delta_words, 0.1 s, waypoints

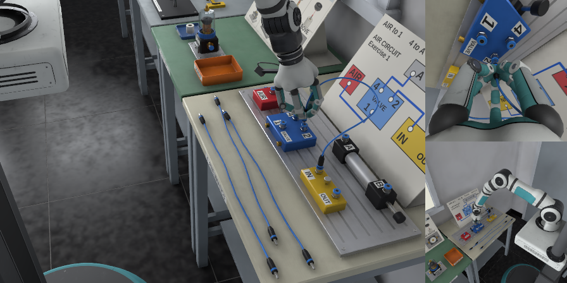R 233 674 931, 32 94 -9, 95 -32 5, 7, tips 0 -11 143, 10 -3 143, 7 8 143, -9 8 144, -10 -4 143. Base. Camera 771, 0 64 77, 100 0 0

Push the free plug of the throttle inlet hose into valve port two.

R right 2 down 2 near 1 open 21t500525480i464512464m478472467r524470464l533512468
